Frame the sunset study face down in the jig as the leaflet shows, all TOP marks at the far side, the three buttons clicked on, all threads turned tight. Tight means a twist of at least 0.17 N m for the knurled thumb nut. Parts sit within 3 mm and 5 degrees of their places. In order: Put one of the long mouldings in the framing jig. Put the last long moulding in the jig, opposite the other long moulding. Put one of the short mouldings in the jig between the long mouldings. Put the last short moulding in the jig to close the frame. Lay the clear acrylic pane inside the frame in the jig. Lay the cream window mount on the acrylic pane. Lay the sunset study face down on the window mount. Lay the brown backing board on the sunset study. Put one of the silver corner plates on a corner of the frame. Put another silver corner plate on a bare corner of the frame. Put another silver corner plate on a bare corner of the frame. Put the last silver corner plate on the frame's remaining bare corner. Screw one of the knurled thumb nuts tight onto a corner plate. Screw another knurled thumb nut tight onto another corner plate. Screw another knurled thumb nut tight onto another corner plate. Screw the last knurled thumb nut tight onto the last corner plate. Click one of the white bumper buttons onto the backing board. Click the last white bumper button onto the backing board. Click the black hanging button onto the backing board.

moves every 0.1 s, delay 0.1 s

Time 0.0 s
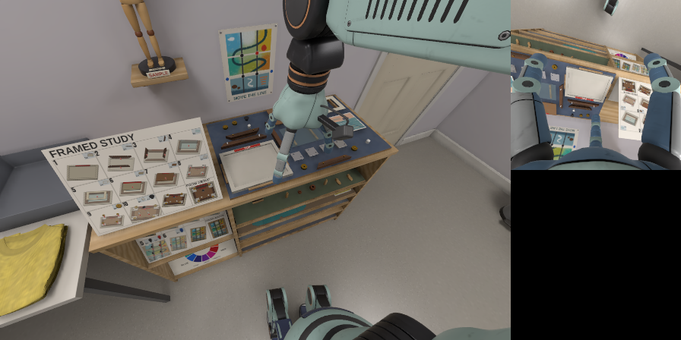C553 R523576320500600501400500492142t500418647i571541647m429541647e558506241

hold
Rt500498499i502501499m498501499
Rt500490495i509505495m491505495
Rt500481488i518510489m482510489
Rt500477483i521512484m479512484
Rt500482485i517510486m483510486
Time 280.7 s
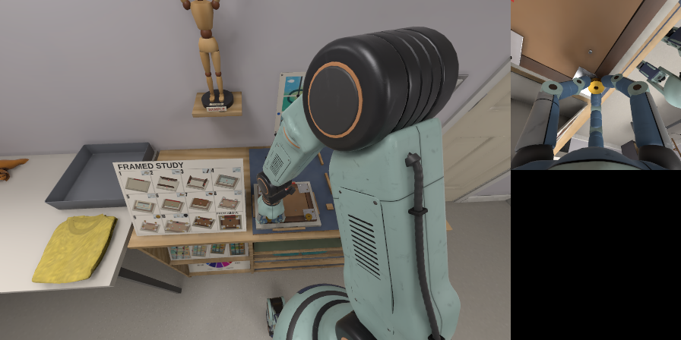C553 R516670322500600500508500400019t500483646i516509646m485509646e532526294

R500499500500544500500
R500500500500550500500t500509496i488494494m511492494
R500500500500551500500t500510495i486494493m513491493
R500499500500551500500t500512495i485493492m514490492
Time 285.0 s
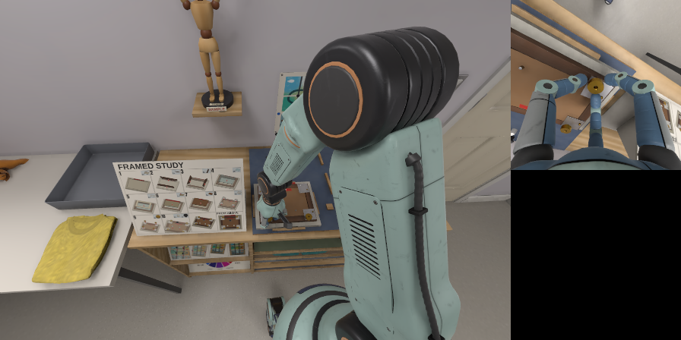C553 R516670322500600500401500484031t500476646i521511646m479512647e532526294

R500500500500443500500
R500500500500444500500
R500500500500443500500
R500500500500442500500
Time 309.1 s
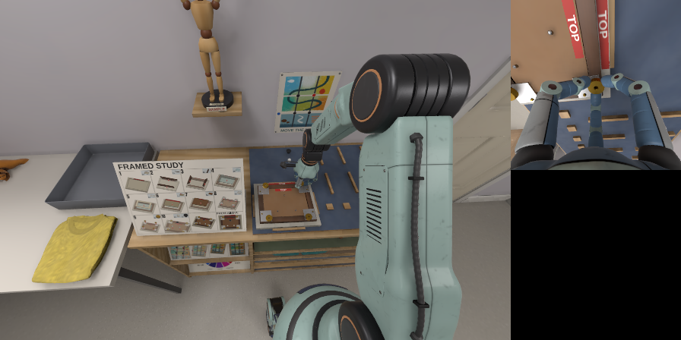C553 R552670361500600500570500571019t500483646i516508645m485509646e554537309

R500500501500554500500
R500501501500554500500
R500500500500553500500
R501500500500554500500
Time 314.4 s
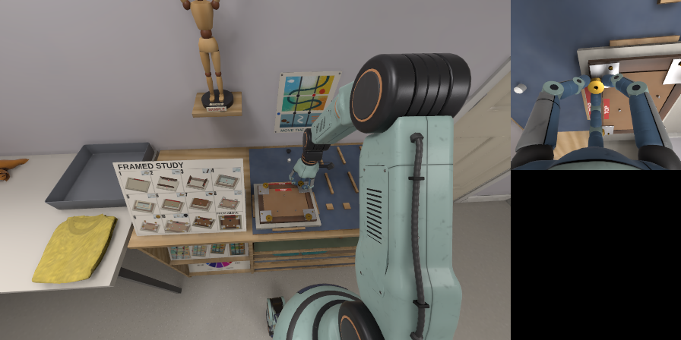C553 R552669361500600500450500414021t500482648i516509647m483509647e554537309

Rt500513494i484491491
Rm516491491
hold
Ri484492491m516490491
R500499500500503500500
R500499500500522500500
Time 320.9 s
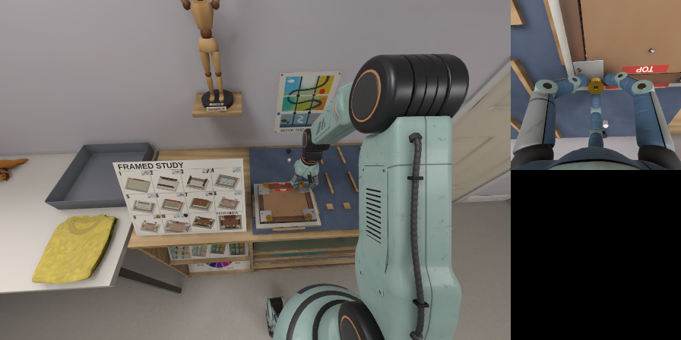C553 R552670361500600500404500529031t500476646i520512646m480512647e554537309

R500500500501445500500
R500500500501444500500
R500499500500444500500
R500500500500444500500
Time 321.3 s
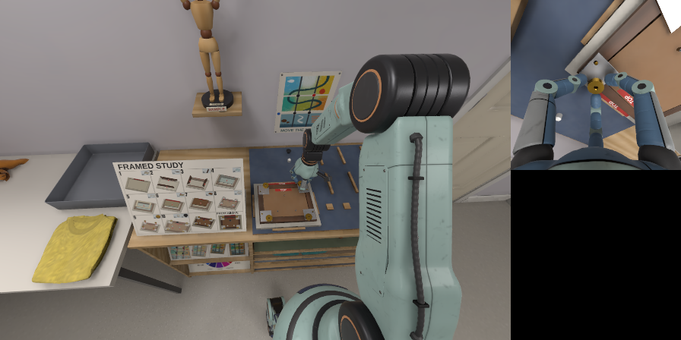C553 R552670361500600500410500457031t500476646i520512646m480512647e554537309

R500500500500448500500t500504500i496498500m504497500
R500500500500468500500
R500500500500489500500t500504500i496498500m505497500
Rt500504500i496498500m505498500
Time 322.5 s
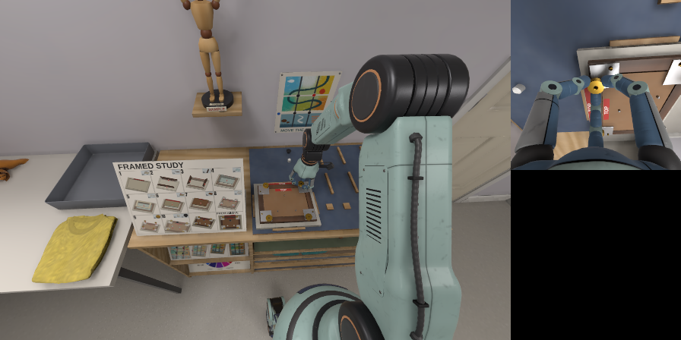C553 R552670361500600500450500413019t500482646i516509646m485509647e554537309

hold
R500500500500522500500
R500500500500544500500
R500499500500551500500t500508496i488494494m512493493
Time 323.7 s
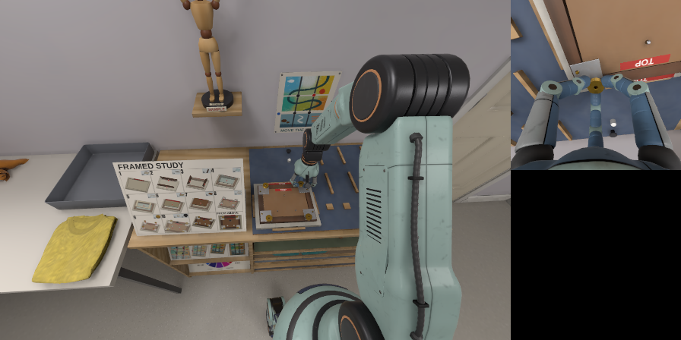C553 R552670361500600500427500569019t500482646i515509646m485508646e554537309

R500500500500551500500
R500500500500551500500
R500499500499552500500
R500499500499552500500
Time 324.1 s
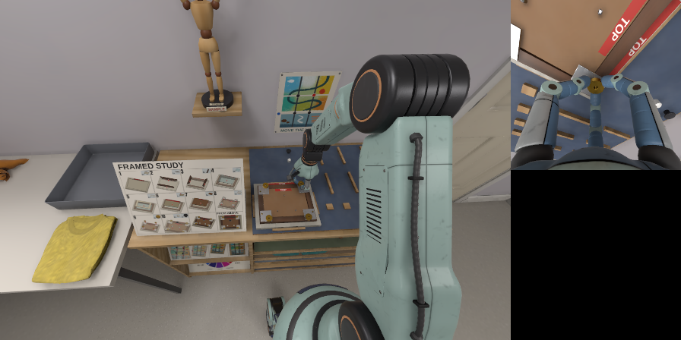C553 R552670361500600500496500600019t500482646i515509646m485508646e554537309

R500500500500552500500
R500500500500552500500
R500499500500551500500
R500500500500551499500
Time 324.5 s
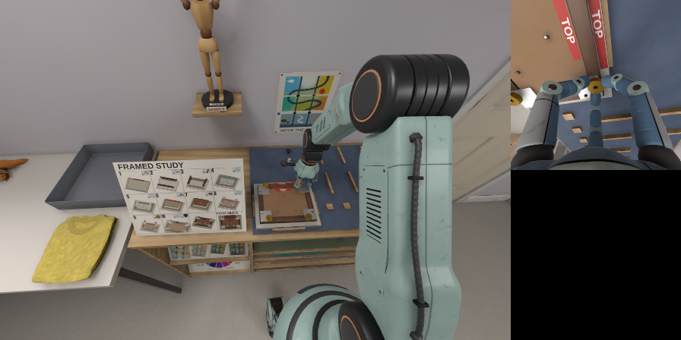C553 R552670361500600500569500573019t500482646i515509646m485508646e554537309

R500500500500552499500
R500500500500552500500
R500500500500552500500
R500499500500552500500
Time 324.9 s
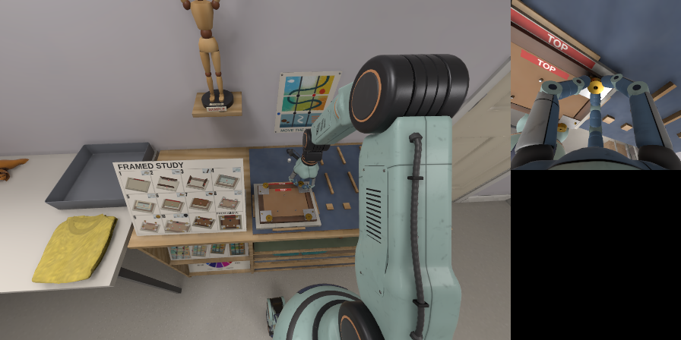C553 R552670361500600500600500493019t500482646i515509646m485508646e554537309

R500499500500552500500
R500500500500552500500
R500500500500552499500
R500500500500551499500
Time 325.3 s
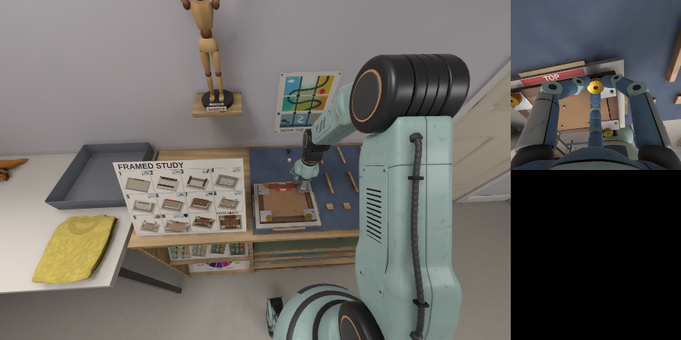C553 R552670361500600500565500424019t500482646i515509646m485508646e553537309

R500500500500548500500t500509496i489494494m512493494
R500499500500530500500t500503499i496498498m504498498
Rt500499500i501500500m499500500
R500500500500501500500t500497500i503502500m497501500
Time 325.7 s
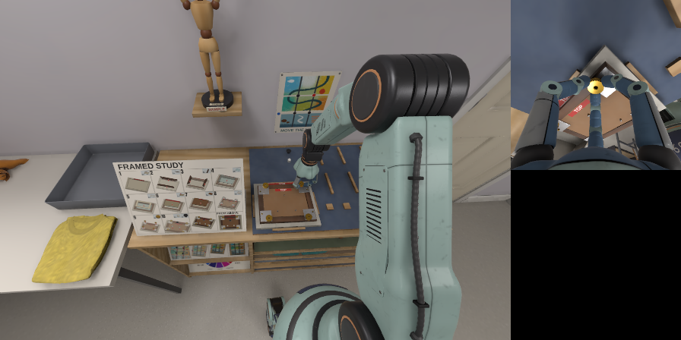C553 R552670361500600500525500403020t500482646i516509646m484508647e553537309

Rt500495500i504502500m496502500
hold
Rt500498500m497502500
Ri501501500
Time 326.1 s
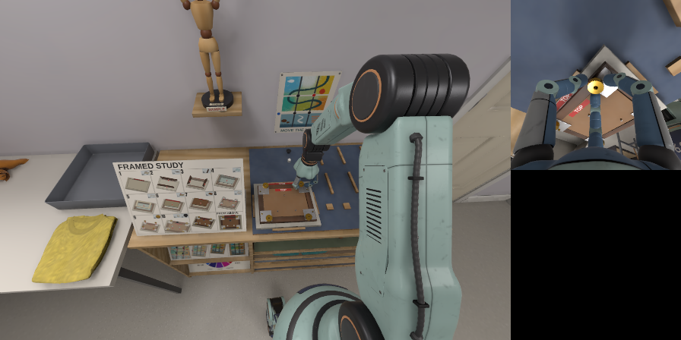C553 R552670361500600500525500403030t500477647i520511646m480510647e553537309

hold
Rt500499500i501501500m500501500
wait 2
R500500500500477500500
R500500500500453500500
R500500500500445500500
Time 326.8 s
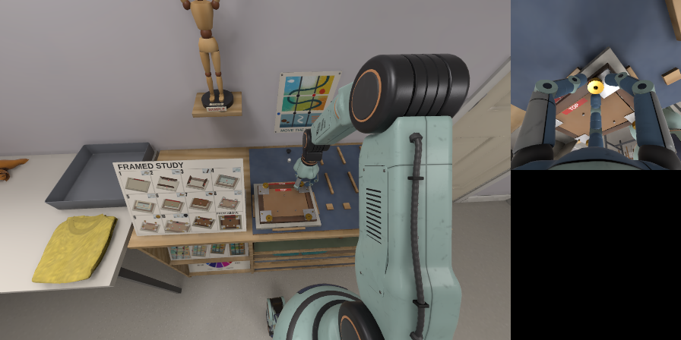C553 R552670361500600500548500412032t500476646i521512646m479512647e553537309

R500500500500444500500
R500500500500445501500
R500500500500445501500
R501500500500444500500
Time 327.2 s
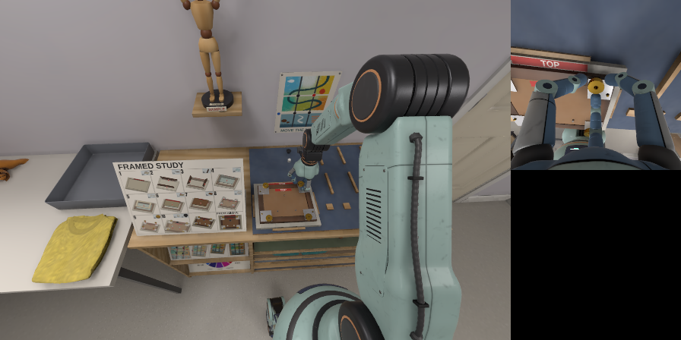C553 R552670361500600500597500477032t500476646i521512646m479512647e554537309

R500500500500444500500
R500500501500445500500
R500500500500445500500
R500500500500444501500
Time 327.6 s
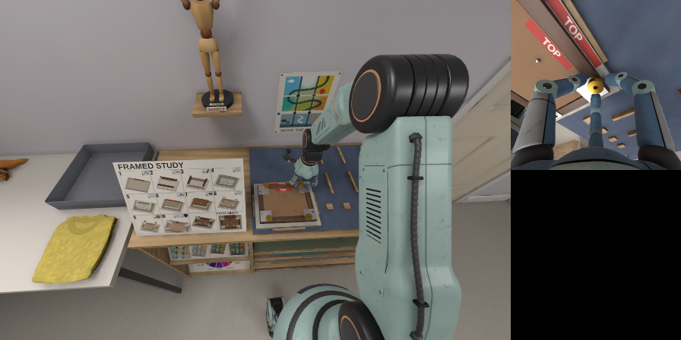C553 R552670361500600500582500558032t500476646i521512646m479512647e554537309

R500500500500444501500
R500500500500444500500
R500500500500444500500
R500500500500444500500
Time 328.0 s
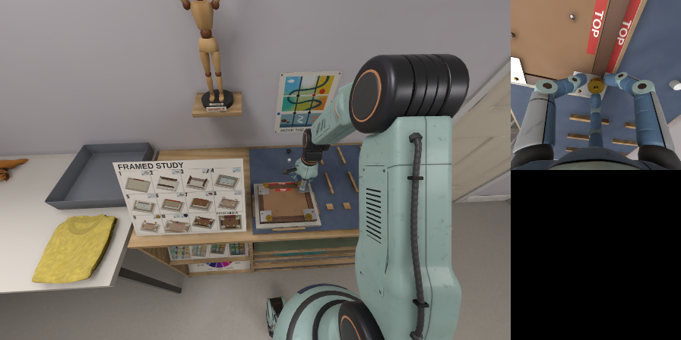C553 R552670361500600500510500599032t500476646i521512646m479512647e554537309

R500500500500445500500
R500500500500444500500
R500500500500444500500
R500500500500444501500
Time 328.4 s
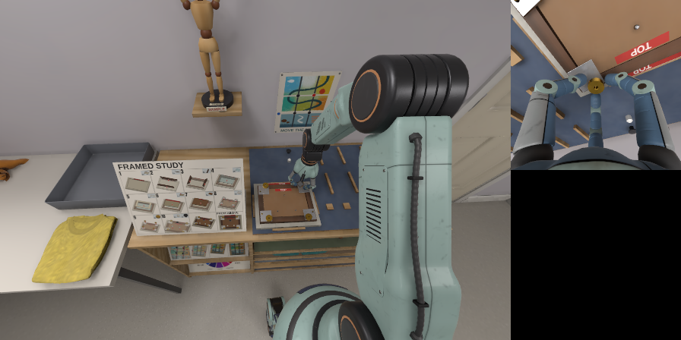C553 R552670361500600500432500574032t500476646i521512646m479512647e553537309

R500500500500444501500
R500500500500445500500
R500500500500445500500
R500500500500444500500
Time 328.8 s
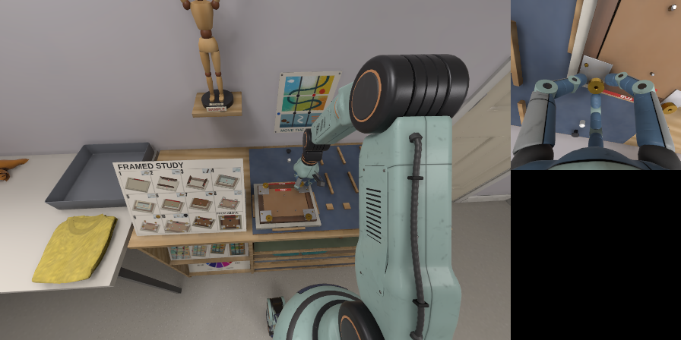C553 R552670361500600500400500498032t500476646i521512646m479512647e554537309

R500500500501444500500
R500500500501444500500
R500500500500448500500t500505500i495497500m505497500
R500500500500467500500i492495500
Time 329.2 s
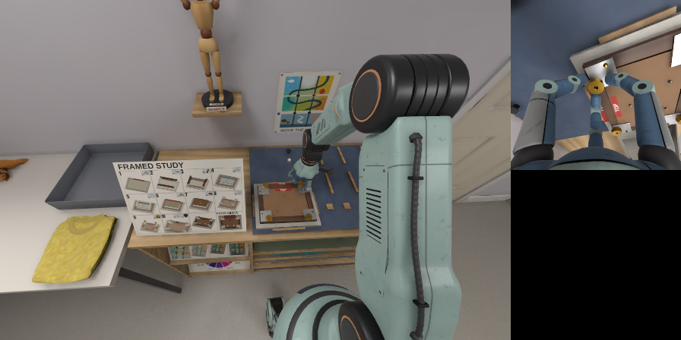C553 R552670361500600500435500424032t500476646i521512646m480512647e554537309

Rt500505500i496498500m505497500
Rt500505500i496497500m505497500
R500500500500500500500t500503500i500500499m501500499
Rt500504498i493496497m507496496
R500500500t500509495i486492492m513493492
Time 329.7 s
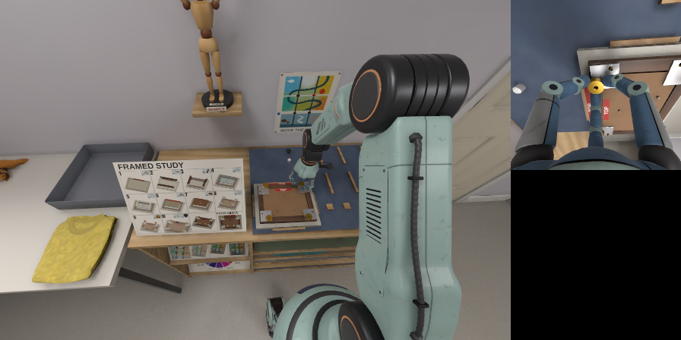C553 R552670361500600500450500413022t500481647i517510647m483509647e553537309

Rt500512493i482489490m518490490
hold
Ri484490491m517491491
hold
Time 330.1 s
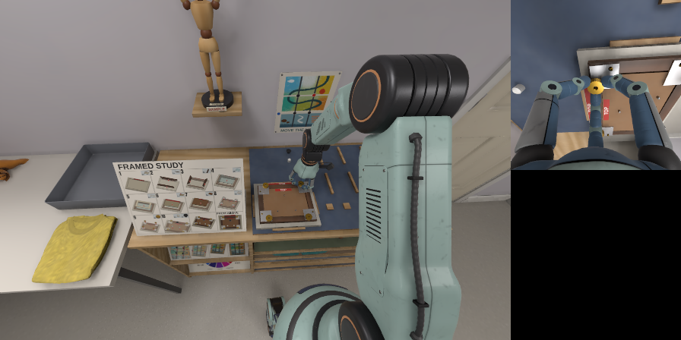C553 R552670361500600500450500413019t500482646i515509646m484508646e553537309

Ri484491491
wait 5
R501499500
hold
R500499500
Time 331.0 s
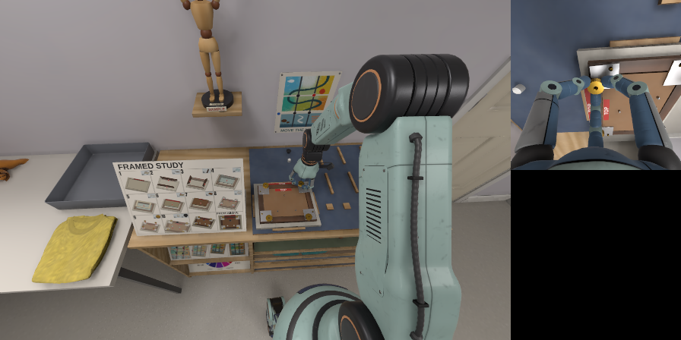C553 R552670361500600500450500413019t500482646i515509646m484508646e554537309

hold
R500499500500512500500
R500499500500533500500
R500499500500547500500
R500499500500551500500
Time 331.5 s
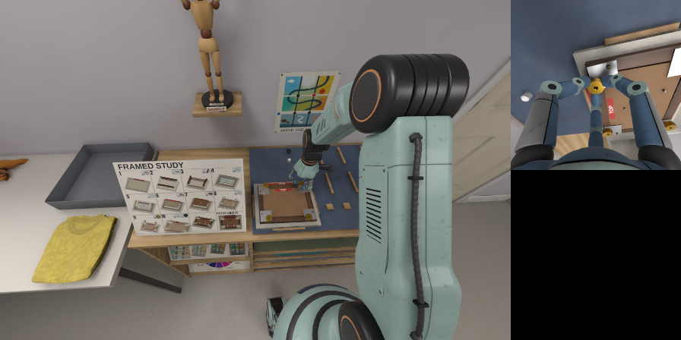C553 R552670361500600500432500427019t500482646i515508646m485509646e554537309

R501499500500551500500
R501500500500551500500
R500500500499552500500
R500499500499552500500
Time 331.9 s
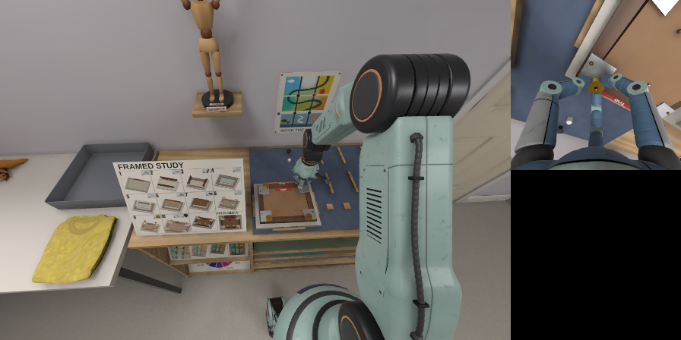C553 R552670361500600500400500496019t500483645i516508646m486509646e554537309

R500499500500552499500t500511495i482493491m515490491
R500499500500552499500
R500499500500552500500
R501500500500552500500
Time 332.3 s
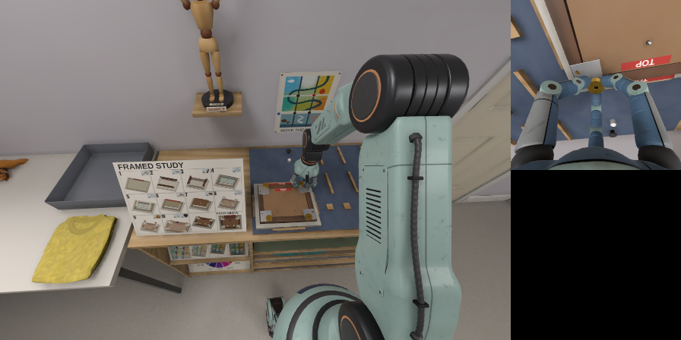C553 R552670361500600500427500568019t500482646i515508646m485509646e553537309

R501500500500552500500
R500499500500552500500
R500499500500552500500
R500500500500551500500
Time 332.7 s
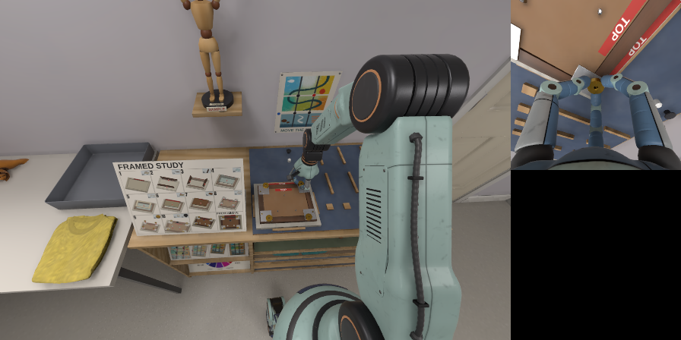C553 R552670361500600500497500600019t500482646i515508646m485509646e554537309

R500500500500551500500
R500499500500552500500
R500499500500552500500m514490492
R500499500500552500500
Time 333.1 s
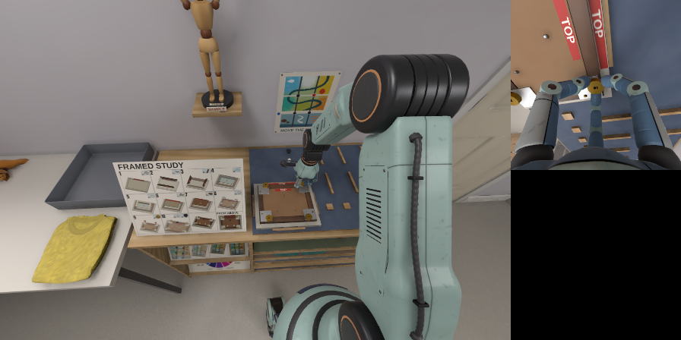C553 R552670361500600500568500573019t500482646i515508646m485509646e554537309

R500499500500552500500
R500499500500552500500
R500500500500552500500
R500500500499552500500
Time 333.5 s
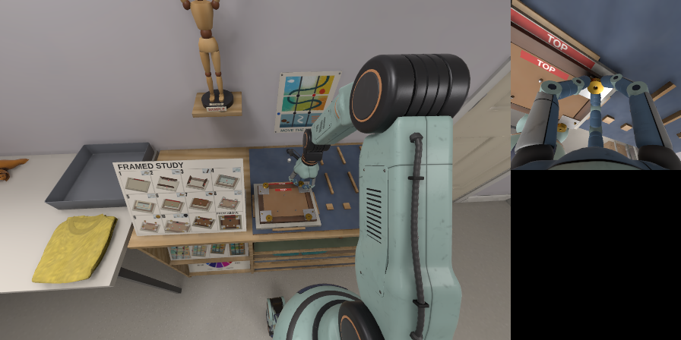C553 R552670361500600500600500503019t500482646i515508646m485508646e554537309

R500499500499552500500
R500499500500552499500
R500499500500551499500
R500499500500552500500
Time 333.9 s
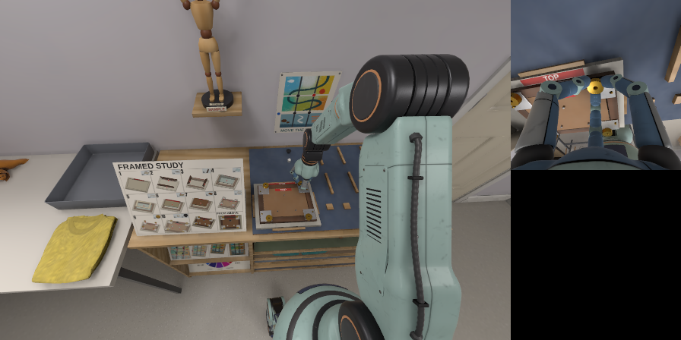C553 R552670361500600500573500431019t500482646i515508646m484508646e554537309

R500500500500540500500t500506498i491496496m508495496
R500499500500519500500t500499500i500499500m501500500
Rt500498500i502501500m498501500
Rt500496500i503502500m496502500
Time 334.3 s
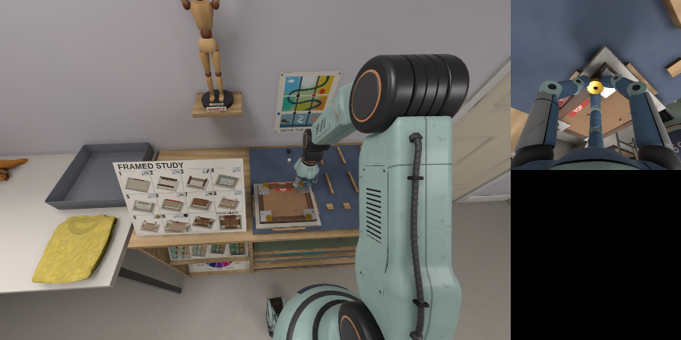C553 R552670361500600500525500403020t500482646i515509647m484509647e554537309

R500500500
Rt500498500
Rt500499500i503502500m498501500
Rt500499500
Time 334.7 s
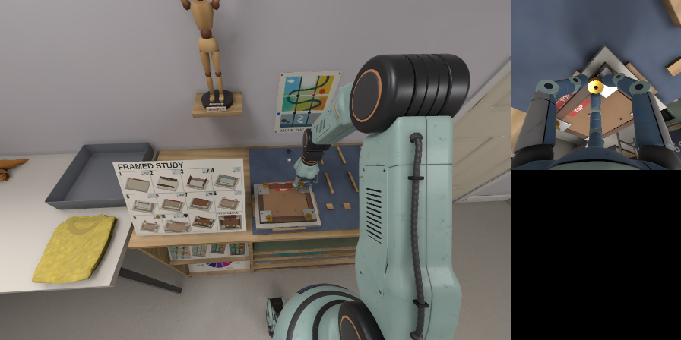C553 R552670361500600500525500403028t500478646i518510647m480511647e554537309

Rm499501500
Rt500499500
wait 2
R500500500500477500500
R500500500500453500500
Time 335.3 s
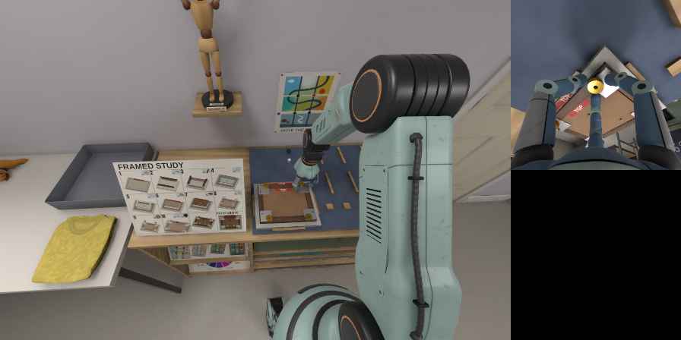C553 R552670361500600500525500403031t500477646i521512647m479512647e554537309

R500500500500445500500
R500500500500444500500
R500500500500444501500
R500500500500444501500
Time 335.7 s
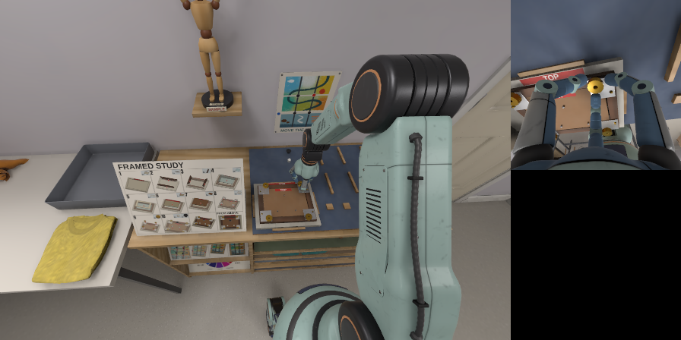C553 R552670361500600500585500448031t500477646i521512647m479512647e554537309

R500500500500444500500
R500500500500444500500
R500500500500445501500
R500500500500445501500
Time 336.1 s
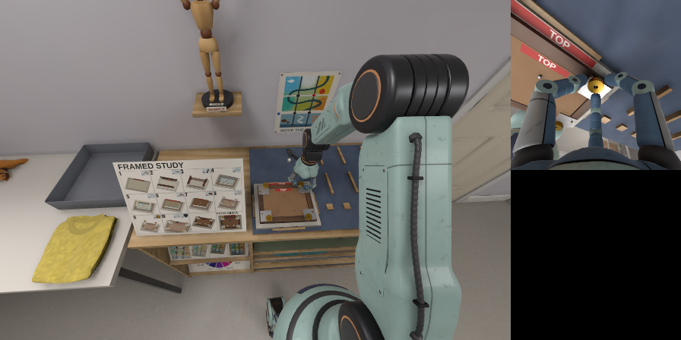C553 R552670361500600500595500530031t500477646i521512647m479512647e553537309

R500500500500444500500
R500500500500444500500
R500500500500444501500
R500500500500444501500
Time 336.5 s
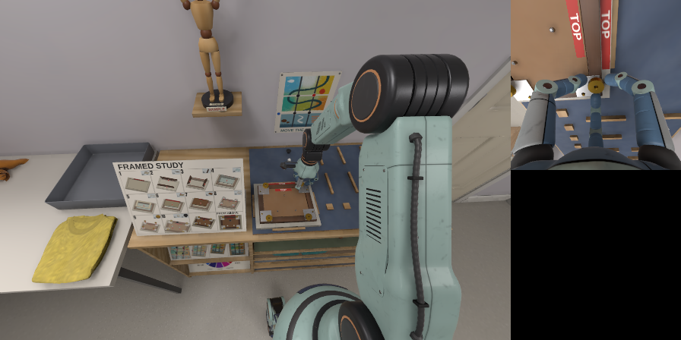C553 R552670361500600500541500591031t500477646i521512647m479512647e554537309

R500500501500444500500
R500500501500444500500
R500500500500444500500
R500500500500444500500
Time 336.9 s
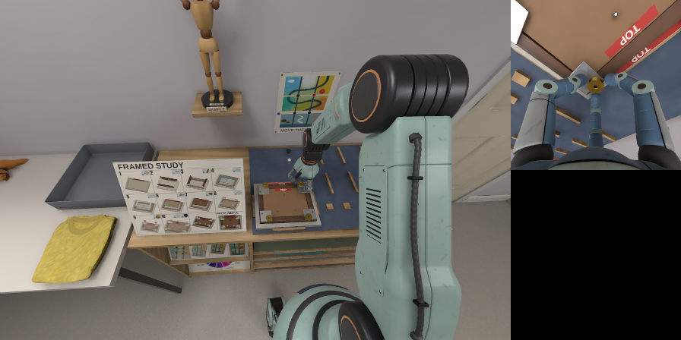C553 R552670361500600500458500591031t500477646i521512647m479512647e554537310

R500500500500444501500
R500500500500445501500
R500500500501444500500
R500500500501443500500
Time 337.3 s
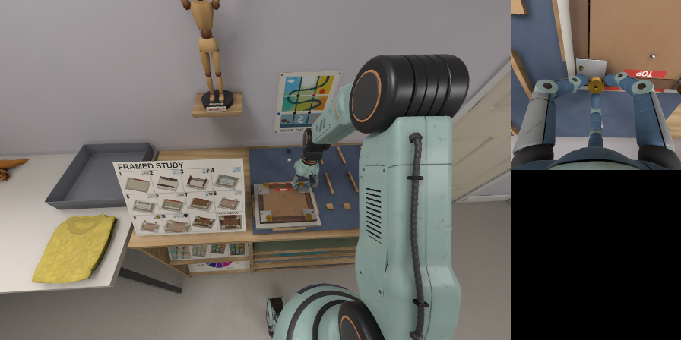C553 R552670361500600500404500530031t500477646i521512647m479512647e554537310

R500500500500445500500
R500500500500444500500
R500500500500444500500
R500500500500448500500t500504500i496497500m505497500
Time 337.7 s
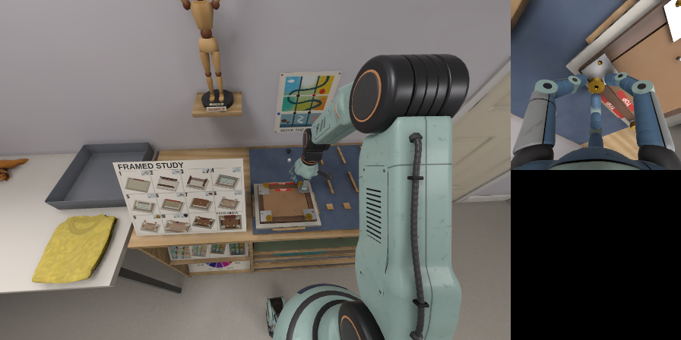C553 R552670361500600500415500448031t500477646i521512647m479512647e554537309

R500500500500468500500
Ri496497500
R500500500500498500500t500504501i495498500m505497500
Rt500504501i499500500m501500500
